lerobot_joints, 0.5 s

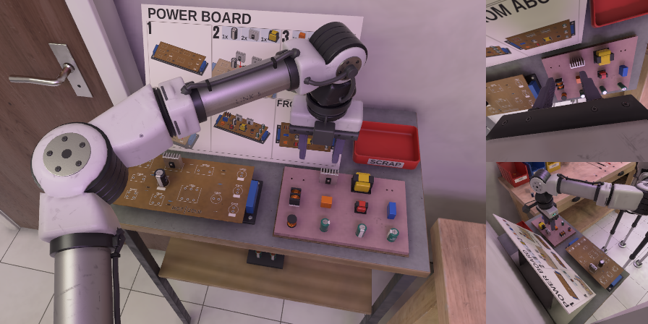R joints -46 105 88 85 -105 -93 -58, 804 25 108, 0 0 -100, 31 -95 0, 48. Torso joints 612. Camera 376 -95 675, 49 33 -80, 49 -87 -6
{"j1.pos": -46.3, "j2.pos": 104.9, "j3.pos": 88.4, "j4.pos": 85.4, "j5.pos": -104.7, "j6.pos": -92.9, "j7.pos": -57.8, "grip.pos": 43, "t1.pos": 611.8}

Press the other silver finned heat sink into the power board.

{"j1.pos": -42.9, "j2.pos": 101.3, "j3.pos": 91.0, "j4.pos": 84.5, "j5.pos": -101.1, "j6.pos": -90.0, "j7.pos": -59.7, "grip.pos": 43, "t1.pos": 611.4}
